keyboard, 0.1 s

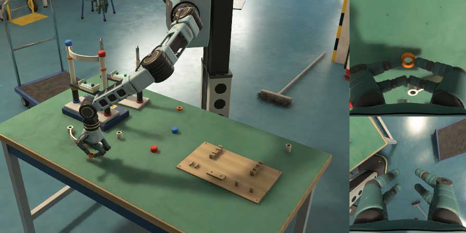R -402 737 2311, 0 100 0, -42 0 91, 29, tips 18 -23 131, 19 23 131, -19 23 131, -19 -22 131. L -318 1034 1381, 0 100 0, -88 0 47, 18, tips 18 18 108, 19 -17 108, -19 -7 103, -19 8 103. Base. Camera 1787, 0 52 85, 100 0 0

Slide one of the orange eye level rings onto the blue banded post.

L> a7 r22 w15 e1 x15
